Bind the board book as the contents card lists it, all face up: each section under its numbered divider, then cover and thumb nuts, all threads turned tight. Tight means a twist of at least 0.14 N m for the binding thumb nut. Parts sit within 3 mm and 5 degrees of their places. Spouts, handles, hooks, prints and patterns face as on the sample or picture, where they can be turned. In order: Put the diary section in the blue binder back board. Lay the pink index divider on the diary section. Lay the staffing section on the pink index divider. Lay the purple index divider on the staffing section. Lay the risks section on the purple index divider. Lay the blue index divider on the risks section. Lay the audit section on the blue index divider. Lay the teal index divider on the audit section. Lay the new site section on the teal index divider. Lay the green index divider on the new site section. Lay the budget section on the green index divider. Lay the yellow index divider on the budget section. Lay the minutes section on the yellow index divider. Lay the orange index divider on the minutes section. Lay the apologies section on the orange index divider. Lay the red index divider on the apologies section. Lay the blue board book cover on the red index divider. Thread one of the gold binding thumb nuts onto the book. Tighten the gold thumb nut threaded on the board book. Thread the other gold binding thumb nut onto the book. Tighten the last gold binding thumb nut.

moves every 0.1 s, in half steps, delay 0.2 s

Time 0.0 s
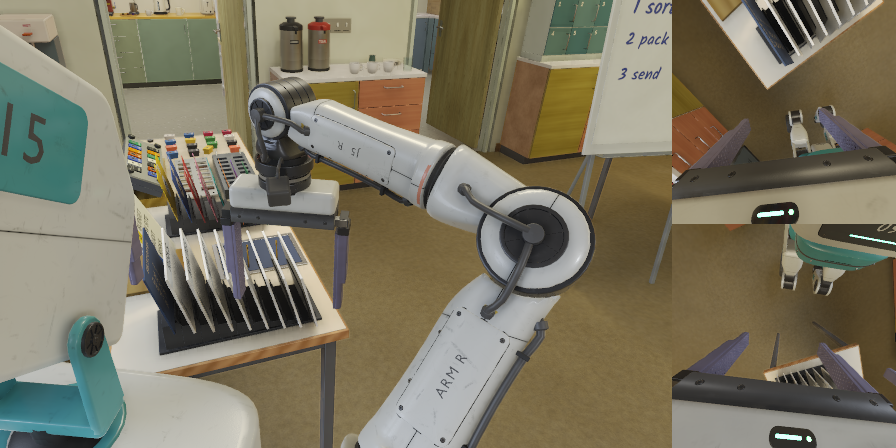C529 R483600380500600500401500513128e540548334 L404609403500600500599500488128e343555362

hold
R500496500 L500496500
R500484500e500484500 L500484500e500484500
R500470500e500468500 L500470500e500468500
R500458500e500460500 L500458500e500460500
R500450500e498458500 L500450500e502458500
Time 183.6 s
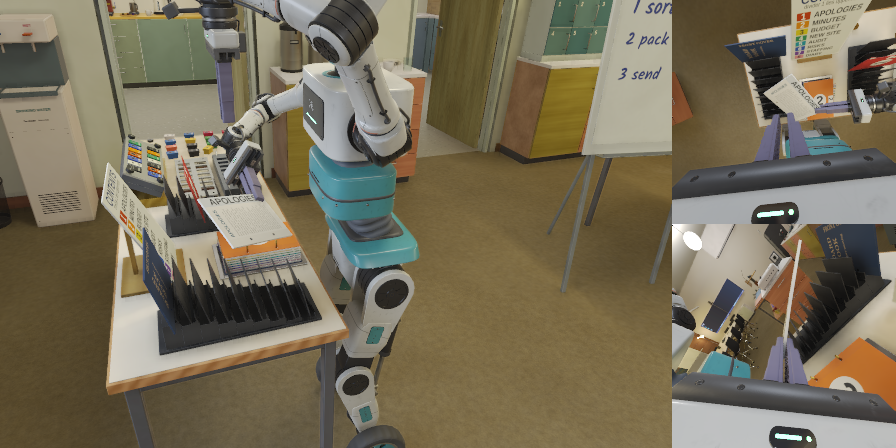C529 R452633520537530412446584506004e444607653 L444569485500600500466500594013e501518439

R520536553491524475500
R518538553491522475500
R516540552491522475500
R516542552489524474500
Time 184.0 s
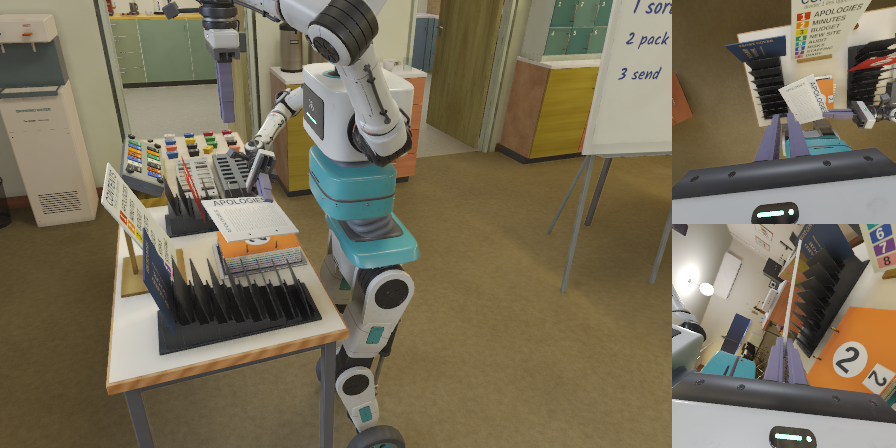C529 R457640532524516404464593507004e461606665 L444569485500600500466500594013e501518439

R514546552489524476500
R512548550491522477500
R509548541492520479500
R508544533494516483500
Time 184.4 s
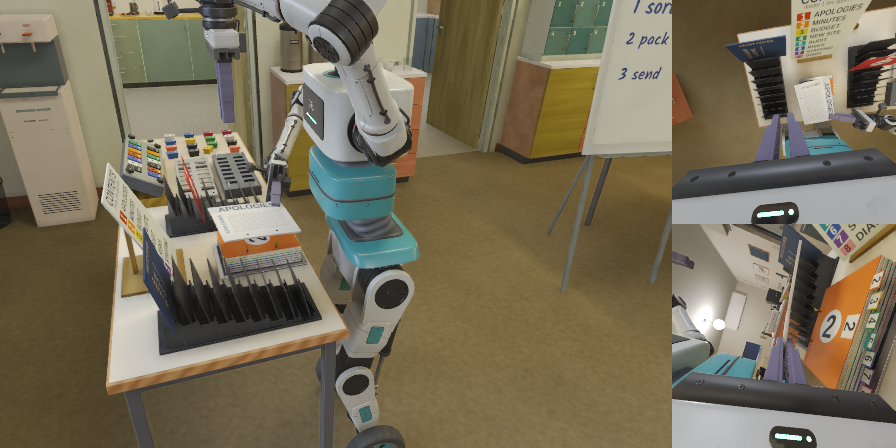C529 R459649544508505400484599504004e475604670 L444569485500600500466500594013e501518439

R506534519495508489500
R503524508498504496500
R502512502
R500504500500500500500
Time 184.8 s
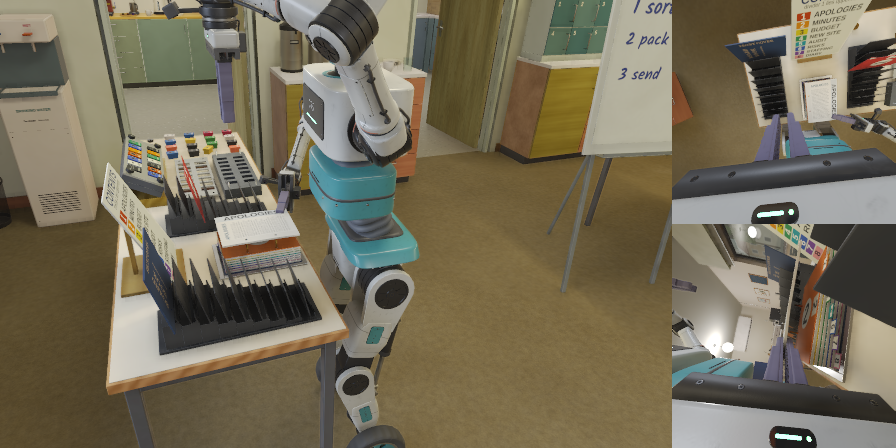C529 R461658551496501400496600501004e483607671 L444569485500600500466500594013e501518439

hold
hold
R500500500496500500500
R500502500494500497500
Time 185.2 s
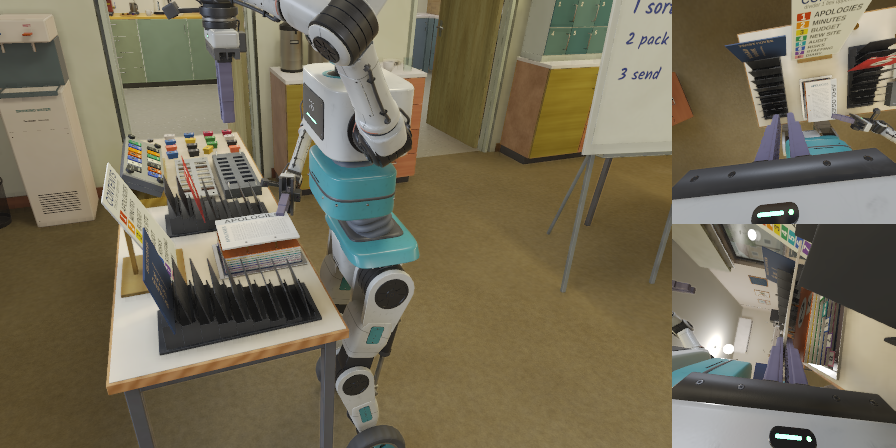C529 R461660552495500400497600500004e483608670 L444569485500600500466500594013e501518439

R500504498
R500506500
R502506500
R502506500
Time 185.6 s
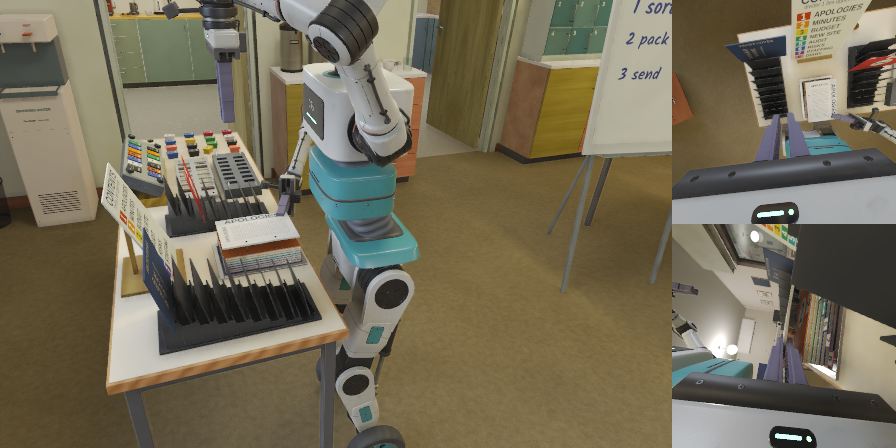C529 R461661552495498400499600498004e484610669 L444569485500600500466500594013e501518439

R500508500
R500510500502500500500
R500506500508500503500
R500500498515498506500
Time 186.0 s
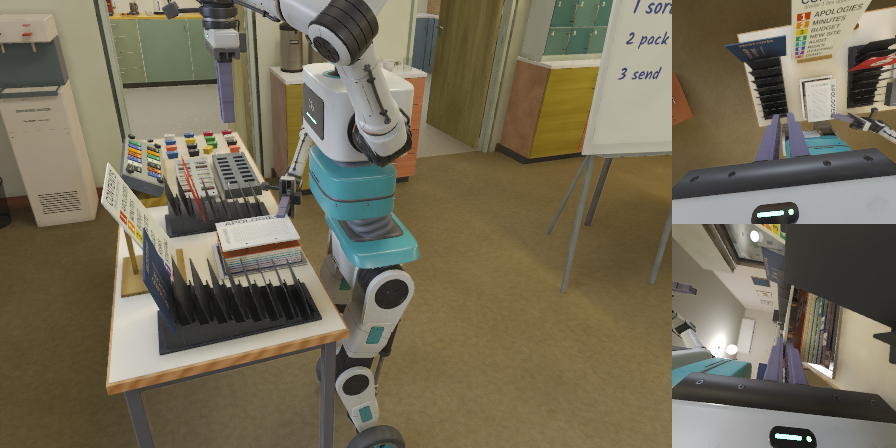C529 R461662552495498400499600498004e484611669 L444569485500600500466500594013e501518439

R500500498517498506500
R500500500511500505500
R502498500506500503500
hold
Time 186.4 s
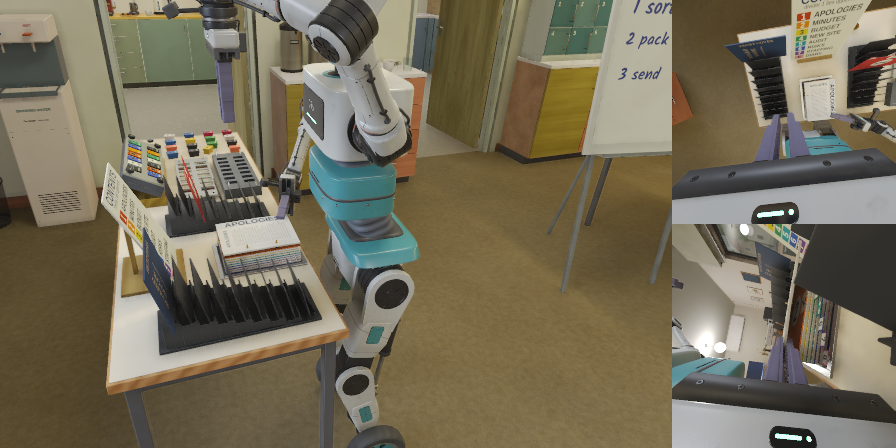C529 R461663551496506400496600506004e483607671 L444569485500600500466500594013e501518439

R500500500
hold
R500500500500500500514
hold
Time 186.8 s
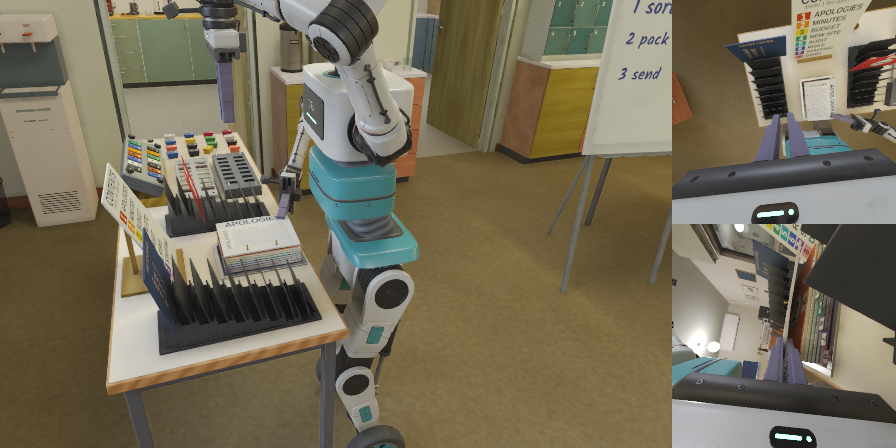C529 R462663551496510401494599510004e482606671 L444569485500600500466500594013e501518439

hold
hold
hold
hold
R500500502
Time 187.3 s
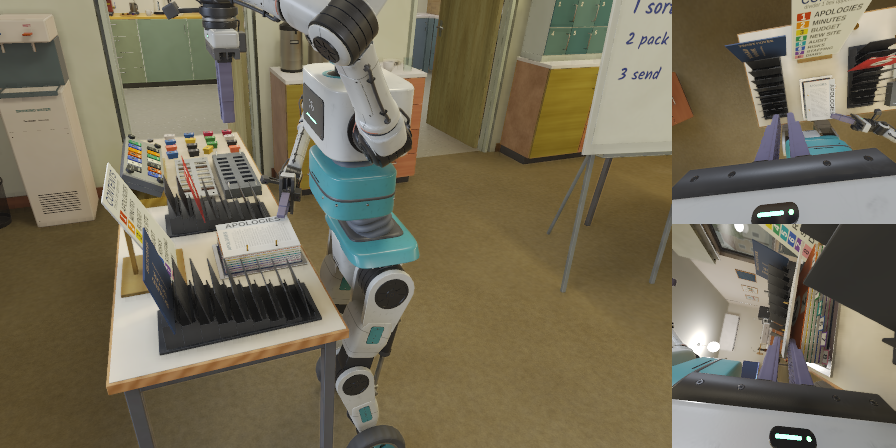C529 R461663551496510401494599510015e482606671 L444569485500600500466500594013e501518439

R497500512
R495500526
R493500537
R493498539500500502500
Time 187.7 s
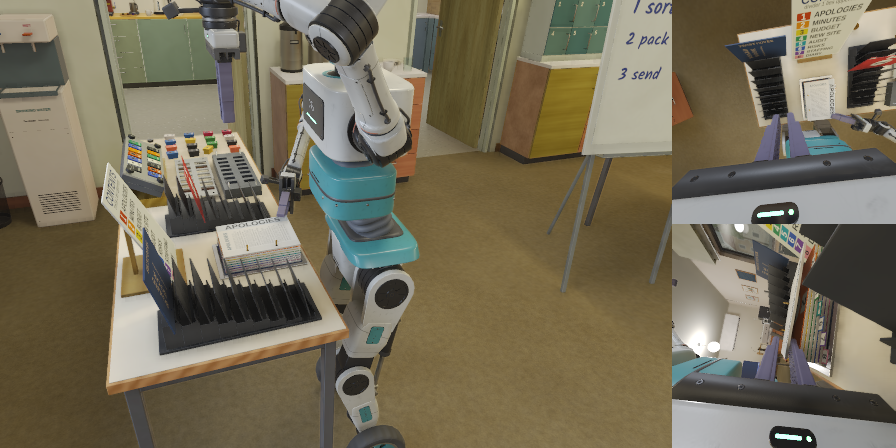C529 R461663552496510401494599510018e482605671 L444569485500600500466500594013e501518439

R495490526502496504500
R499482506503490508500
R500468484506484515500
R500458468510478519500
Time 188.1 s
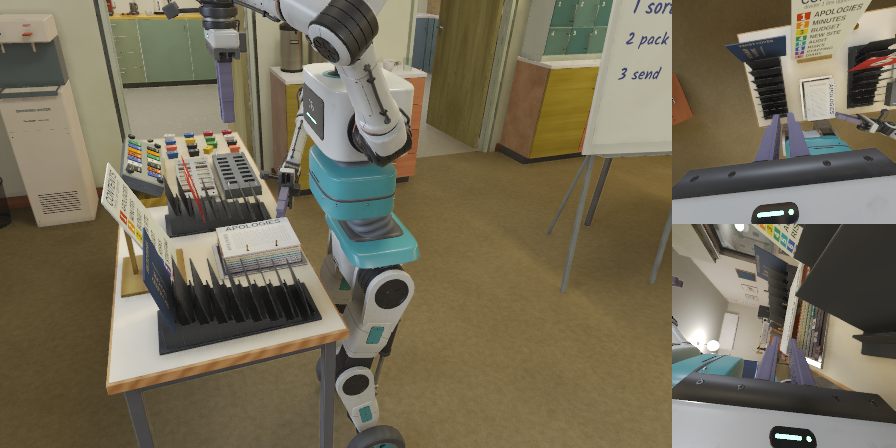C529 R460662560497511401492599511018e479598673 L444569485500600500466500594013e501518439

R496454463512474522500
R488454464510474521500
R477456471510474521500
R466458480512474522500
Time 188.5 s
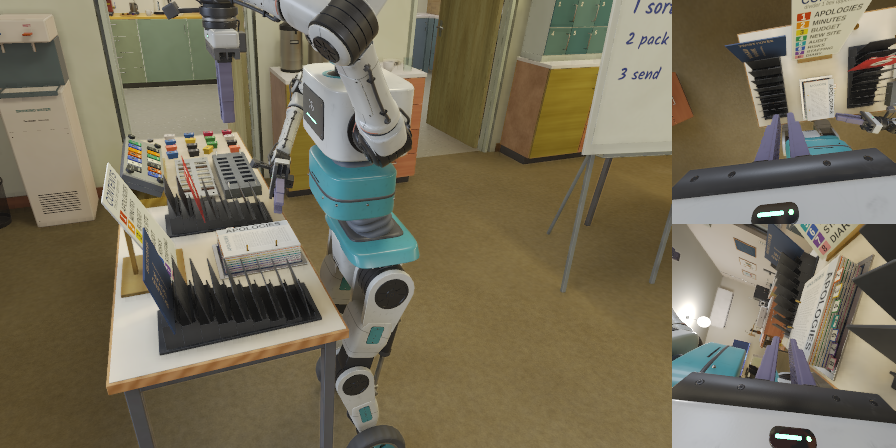C529 R460654554511518402477596515018e472592673 L444569485500600500466500594013e501518439

R453462492511474524500
R441466503511474524500
R432468512512474522500
R427468517512474522500
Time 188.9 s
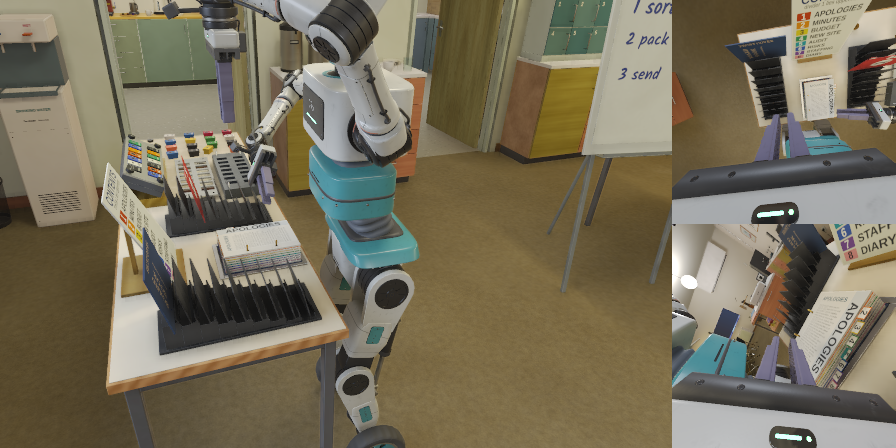C529 R454645550524528407460590516018e466592672 L444569485500600500466500594013e501518439

R425468523511474524500
R424468527513476524500
R424468531513476524500
R423468533511474524500
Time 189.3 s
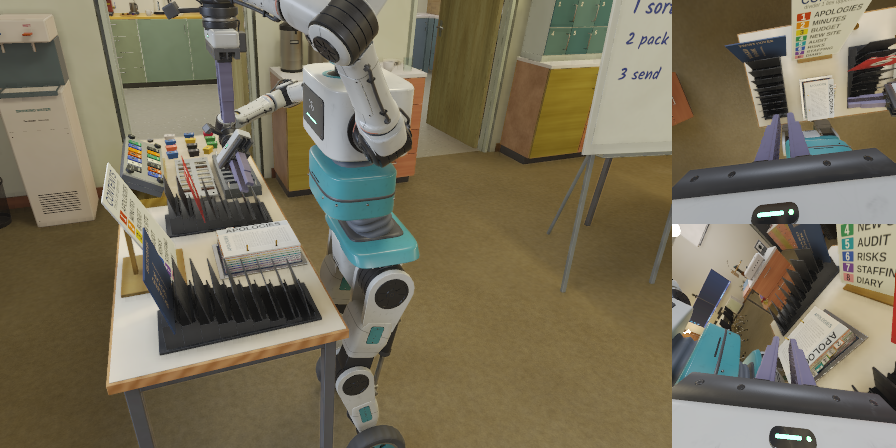C529 R438638553537541417441580514018e459599666 L444569485500600500466500594013e501518439

R421468535511474524500
R421468537511474524500
R419470537511474524500
R417472538513474524500
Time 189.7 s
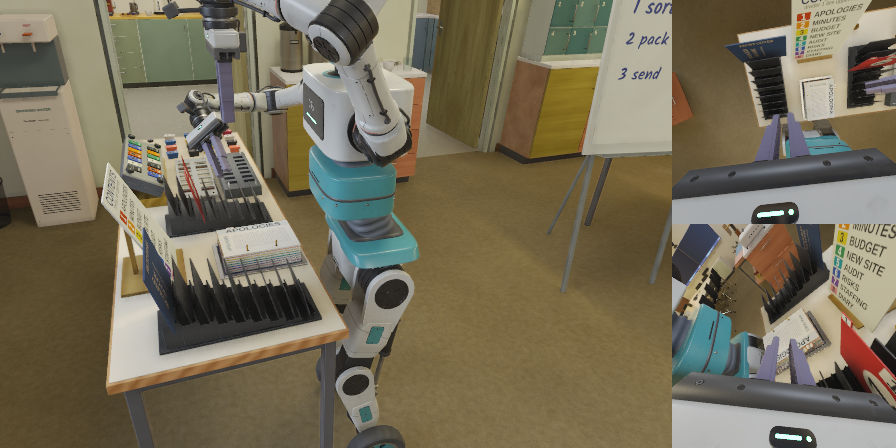C529 R419630561543558431424565507018e446603656 L444569485500600500466500594013e501518439

R418476543513474524500e440458448
R422482545513472524500e450440460
R428490550513472524500e461434469
R435500557511474524500e471442476
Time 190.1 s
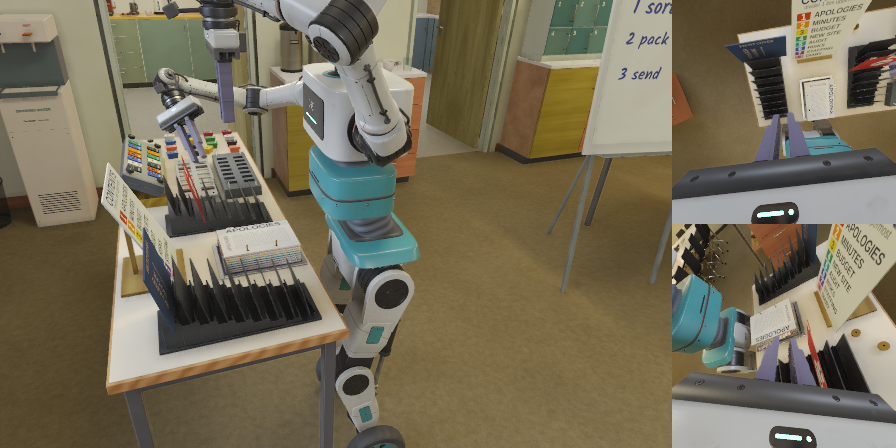C529 R400623570544571445414550496018e432598644 L444569485500600500466500594013e501518439

R444508564511474524500e482450486
R452516565513472524500e491454493
R462522564513474522500e498462502
R471528557512478518500e501472506
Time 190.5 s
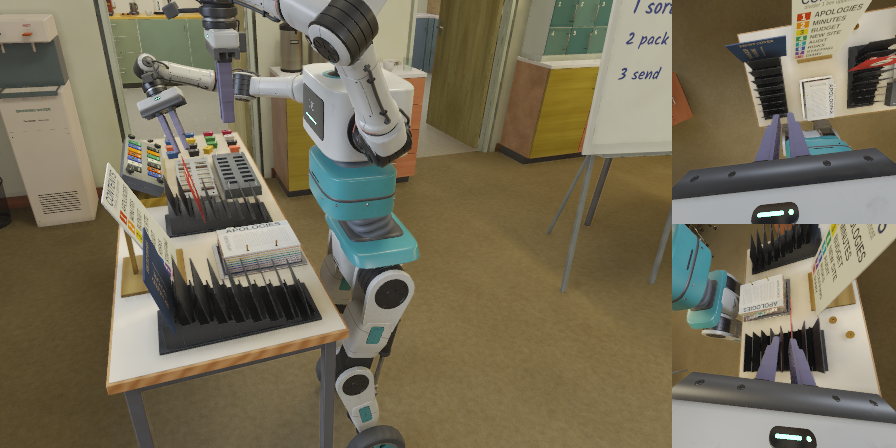C529 R386622582541583461409536481018e425585638 L444569485500600500466500594013e501518439

R481536544508484513500e507490511
R492542529505490509500
R504550517
R511552507
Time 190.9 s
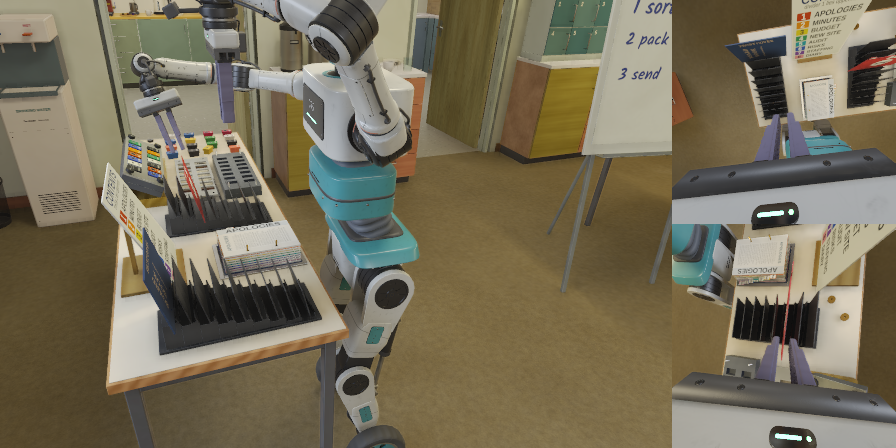C529 R379628595534591475409526468018e425579639 L444569485500600500466500594013e501518439

R510542503500500502500
R506526503
R504512502
hold
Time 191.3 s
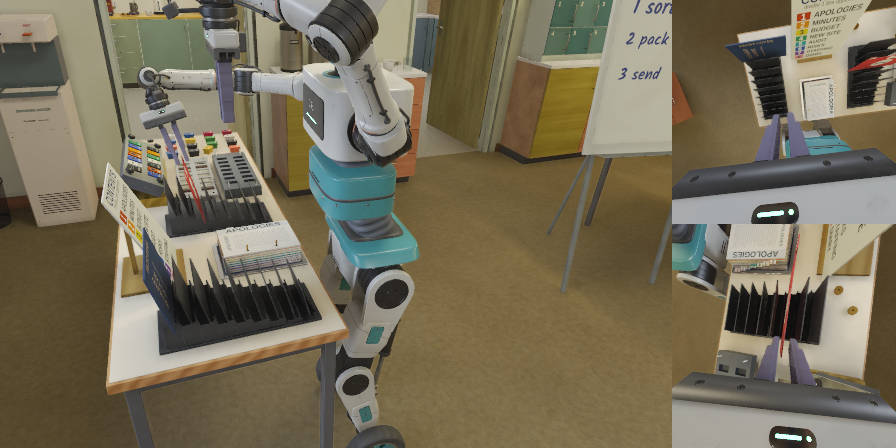C529 R380639597533591477409524466018e427583642 L444569485500600500466500594013e501518439

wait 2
R498500498500500500482
hold
R500500500
hold
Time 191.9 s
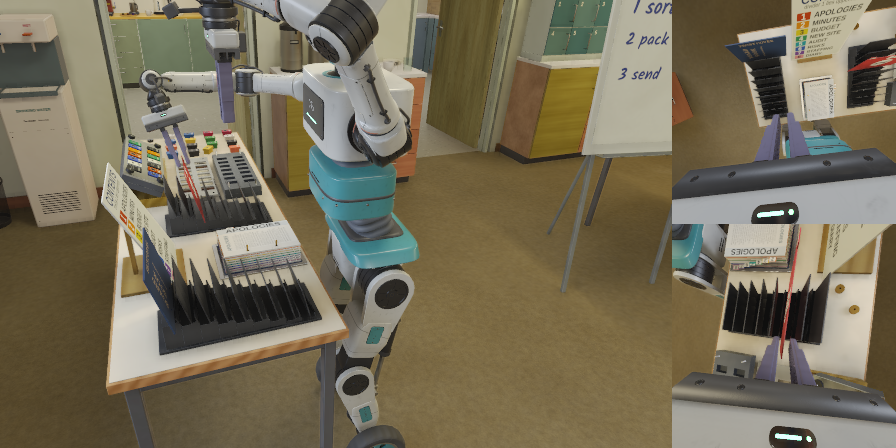C529 R381640597533591476409524466018e427584643 L444569485500600500466500594013e501518439

hold
hold
R498492500
R494478497
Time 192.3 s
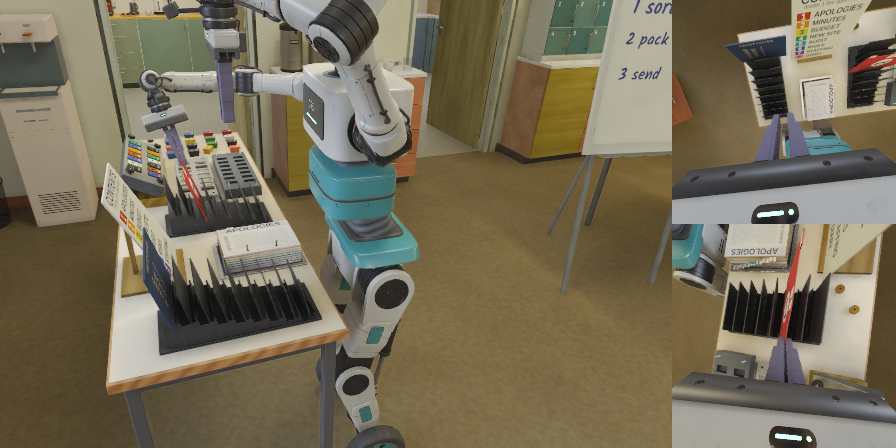C529 R381640597533591477409524466002e427584643 L444569485500600500466500594013e501518439

R490456497500502500500
R490436497498504498500
R496420498494510497500e496462500
R508414497491518495500e507458511
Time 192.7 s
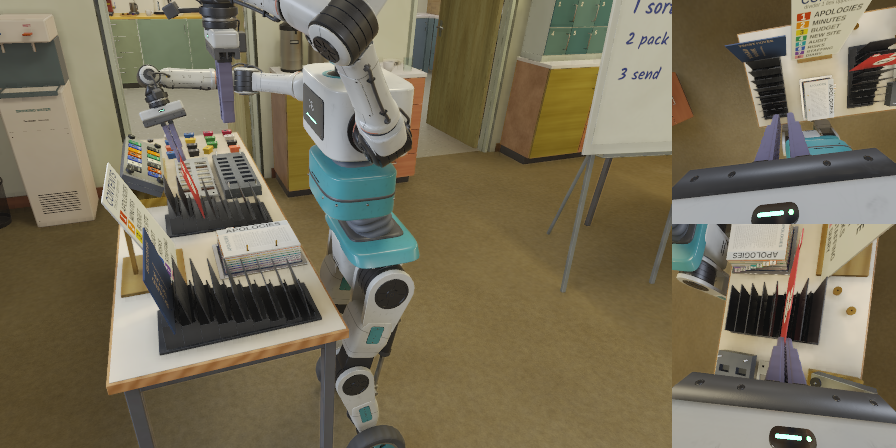C529 R380637597533591477409524467002e426582642 L444569485500600500466500594013e501518439

R521426490487524490500
R533450480488526486500
R546478465488526482500
R560506451487526478500
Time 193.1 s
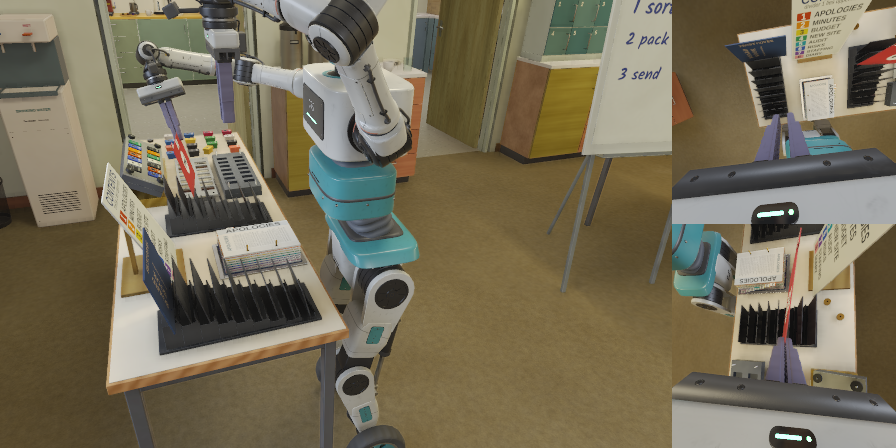C529 R381617596533588466406526477002e428575644 L445569485500600500466500594013e501518439

R569524442485526476500
R574534436485526474500
R574536436485526474500
R574534440485524474500
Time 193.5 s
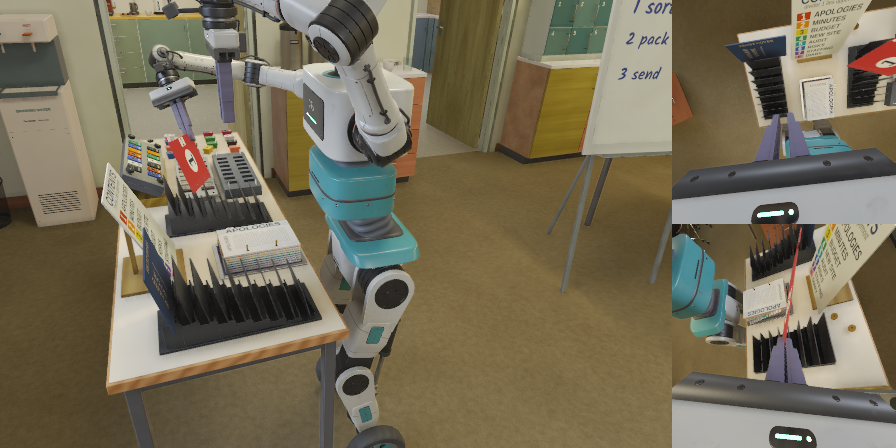C529 R394617585537579451408539493002e434579652 L444569485500600500466500594013e501518439

R571530446487524474500
R567526450487524472500
R564522453485522472500
R562520457485522474500
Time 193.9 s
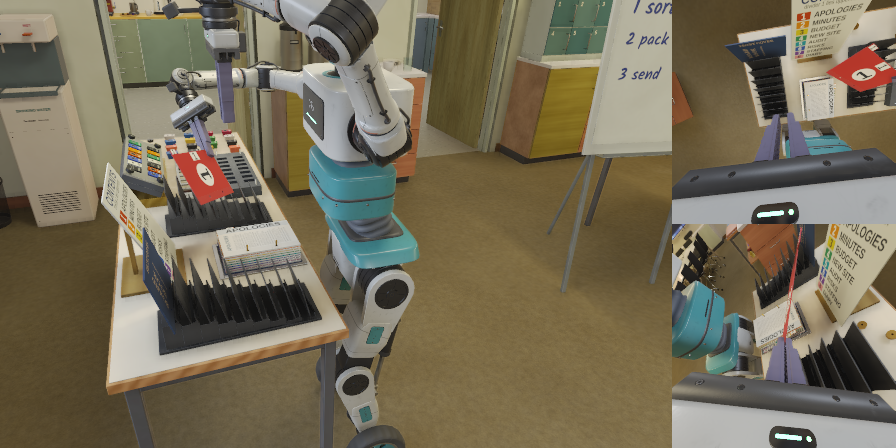C529 R410624572540565436417556505002e443583660 L444569485500600500466500594013e501518439

R562520457485524474500
R562522457485524472500
R559524459487522472500
R559526461487522474500
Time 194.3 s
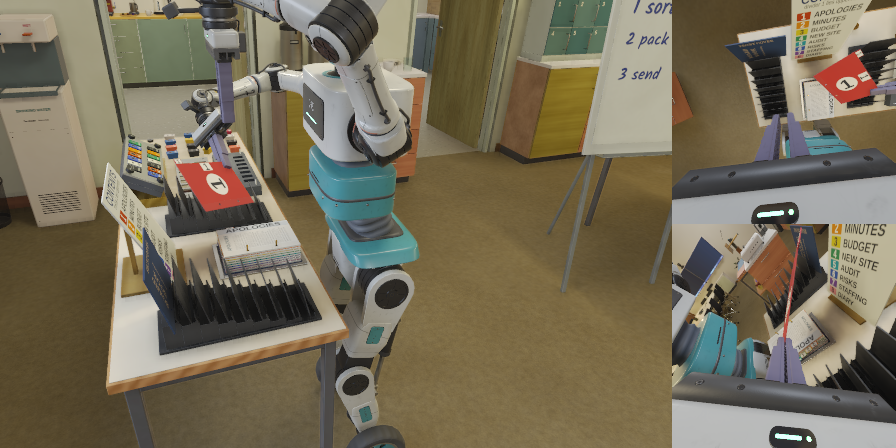C529 R424629562540549422433573512002e452585666 L444569485500600500466500594013e501518439

R559524465487522474500
R560522469487522474500
R561522475487524474500
R561524481487524474500
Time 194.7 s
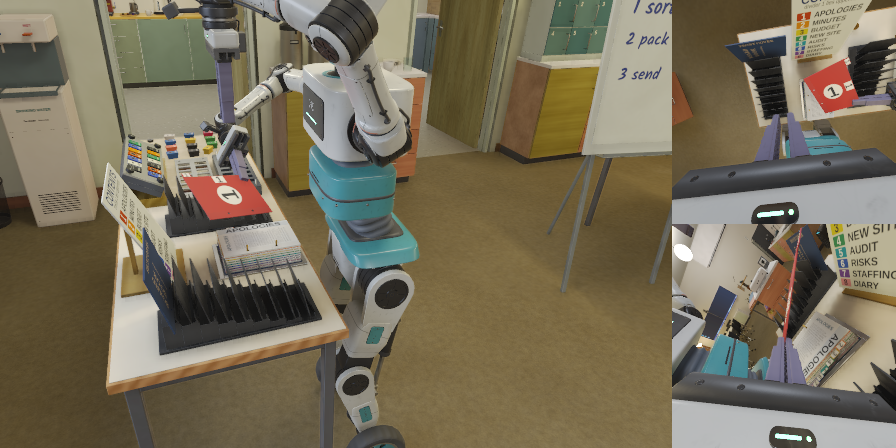C529 R438634553533533412452587514002e457585669 L444569485500600500466500594013e501518439

R558528489487522474500
R553534494487522472500
R544546501487522474500
R537558509487522476500
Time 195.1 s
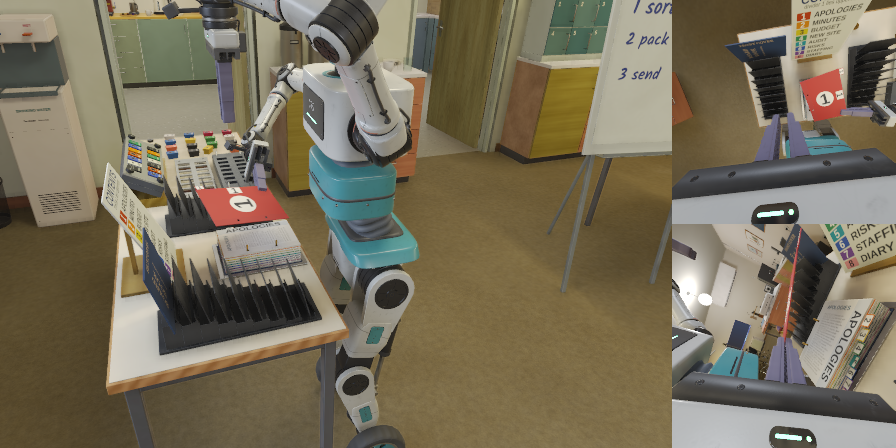C529 R451640549521517404473596511002e462586671 L444569485500600500466500594013e501518439

R529564514488520478500
R519562512492516483500
R511550507495510489500
R505534505499506494500
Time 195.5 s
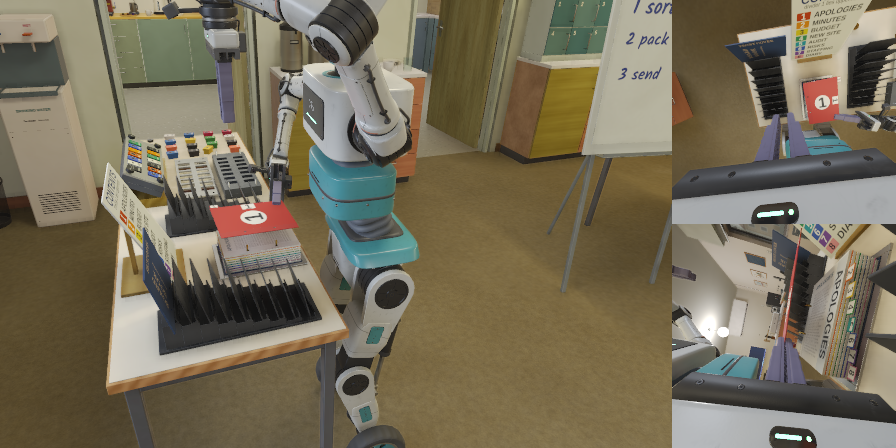C529 R460652550506505400493600504002e463595670 L444569485500600500466500594013e501518439

R502520502
R500508500500500500500
hold
hold
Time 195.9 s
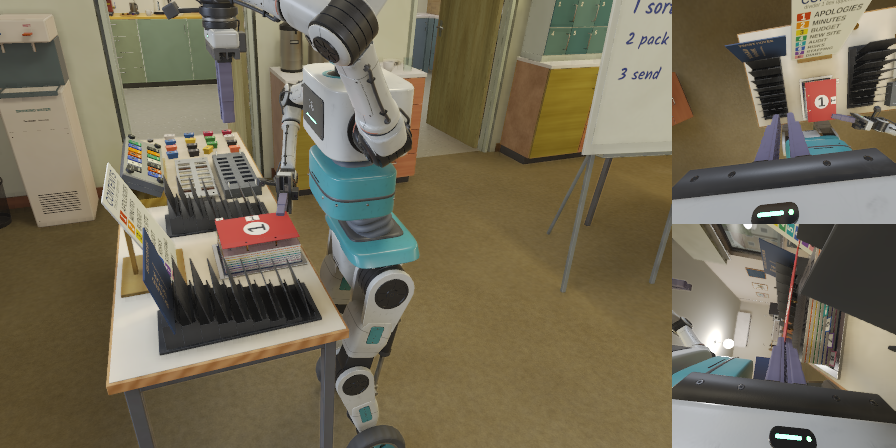C529 R461660552501502400499600502002e464602668 L444569485500600500466500594013e501518439

R500502502e494500497
R502506502498500500500e493504495
R500506502
R500506500
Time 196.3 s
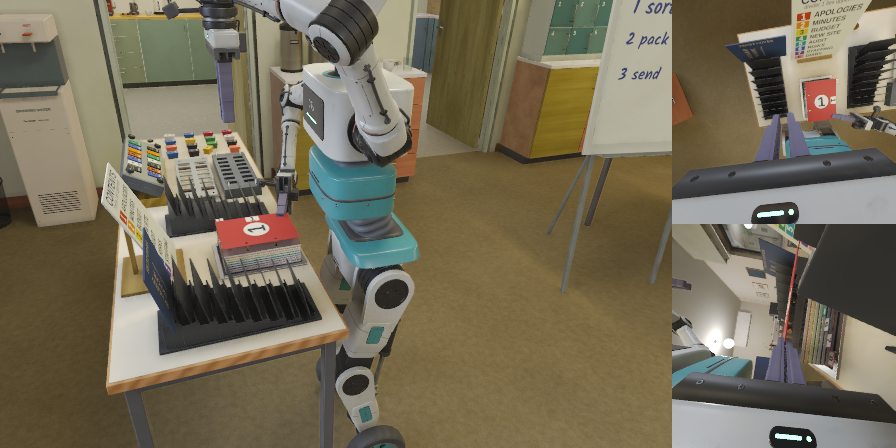C529 R461661552501502400499600502002e463602668 L444569485500600500466500594013e501518439

R500506500
R500508500
R500508500
R500508500
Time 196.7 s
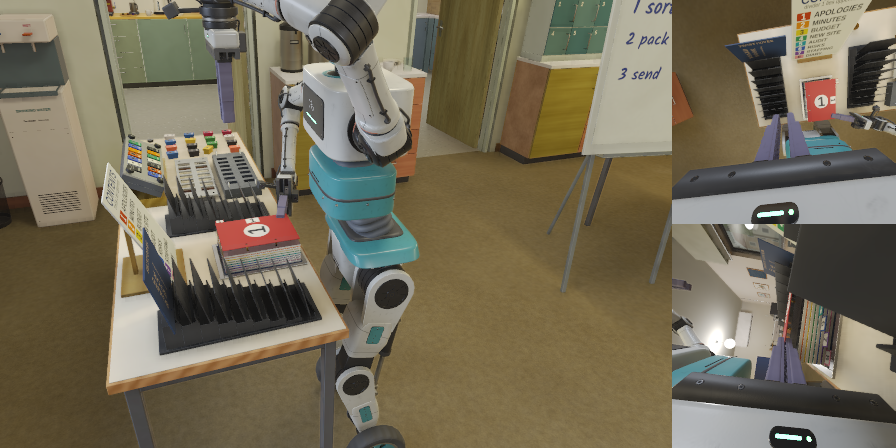C529 R461662552501501400499600501002e463603667 L444569485500600500466500594013e501518439

R500502500510500503500
R502494500517500506500
R502490500519500506500
R500492498515498506500
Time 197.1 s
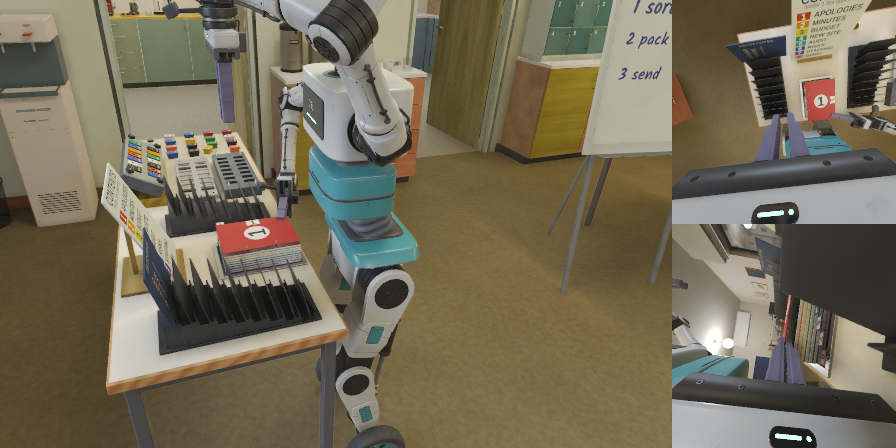C529 R461663552501504400498600504002e463603667 L444569485500600500466500594013e501518439

hold
hold
hold
R502500500500500500517
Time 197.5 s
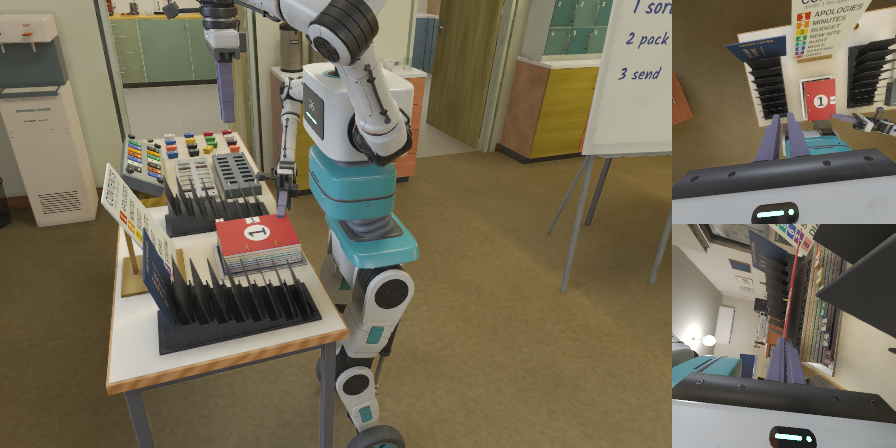C529 R461662552502515401494599515002e464597669 L444569485500600500466500594013e501518439

hold
hold
hold
hold
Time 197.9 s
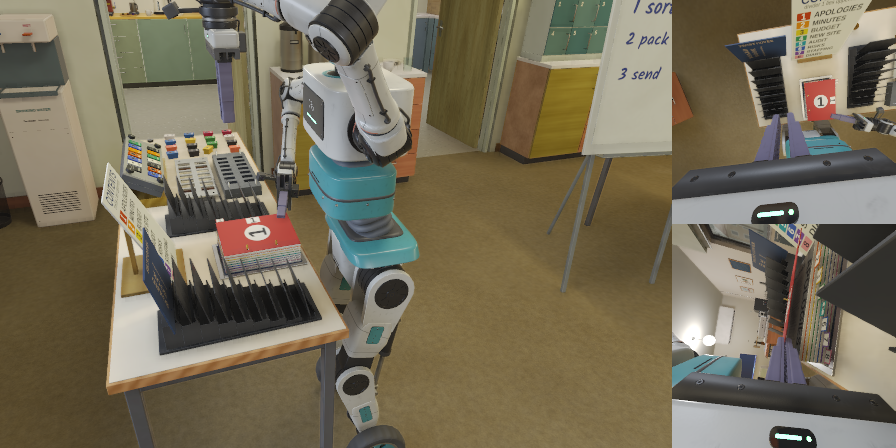C529 R462662552502515401494599515009e464597669 L444569485500600500466500594013e501518439

hold
R497500508
R496500520
R494500532
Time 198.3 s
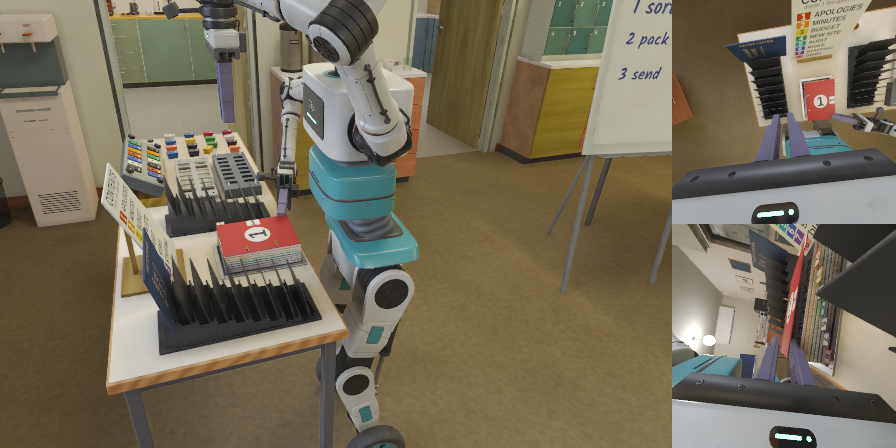C529 R462662552502515401494599515019e464597669 L444569485500600500466500594013e501518439

R493500541
R495500540
R496496530500498502500
R499488510503494508500
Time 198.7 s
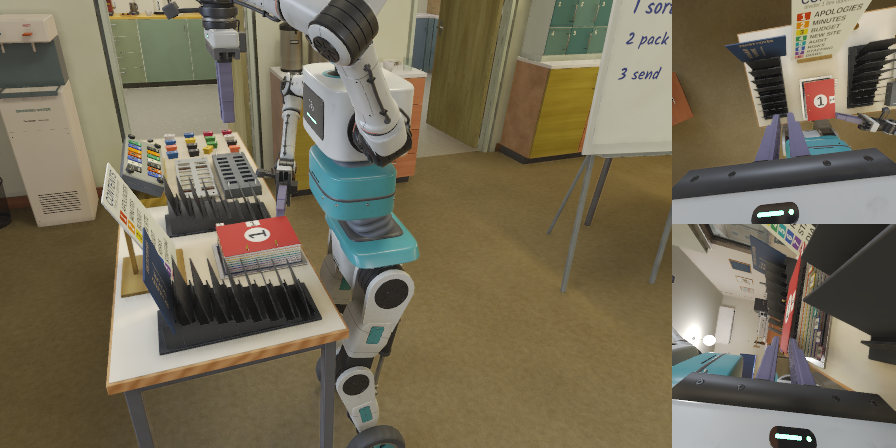C529 R460662559501515401494599515019e465592671 L444569485500600500466500594013e501518439

R500476484504488515500
R503468460506484519500
R505462444507478523500
R502460436507476525500
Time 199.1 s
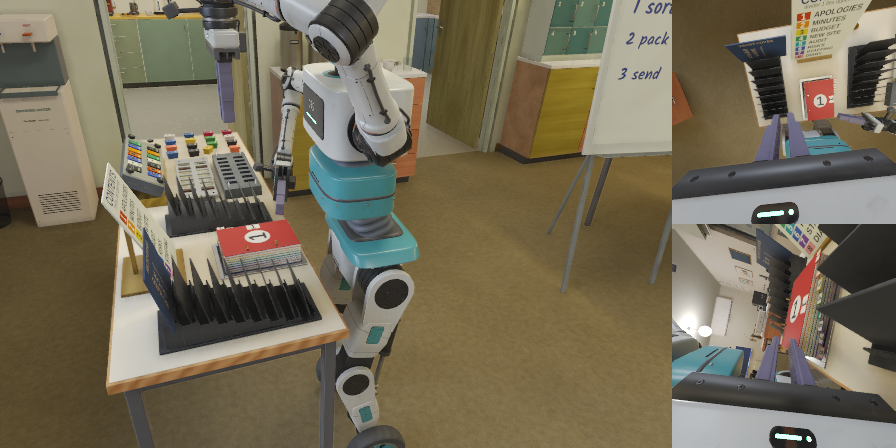C529 R460658559507517402485598516019e466588672 L444569485500600500466500594013e501518439

R494462435507476527500
R487464438509476527500
R477466439509478527500
R469468440509478527500
